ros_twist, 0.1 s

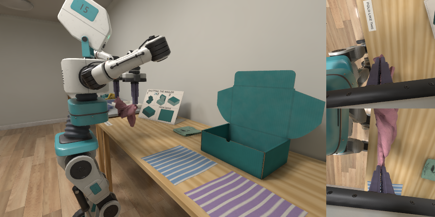R 278 -143 249, -1 0 -100, 100 2 -1, 3. L 271 185 250, 0 0 -100, 100 2 0, 4. Base. Camera -98 -1043 405, 52 83 -20, 84 -54 0

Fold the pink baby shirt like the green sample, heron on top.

right_twist: {linear: {x: 0.052, y: -0.003, z: -0.115}, angular: {x: 0.00, y: 0.00, z: 0.00}}
right_gripper: {position: 0.000}
left_twist: {linear: {x: 0.045, y: -0.004, z: -0.118}, angular: {x: 0.00, y: 0.00, z: 0.00}}
left_gripper: {position: 0.000}
cmd_vel: {linear: {x: 0.000, y: 0.000}, angular: {z: 0.00}}
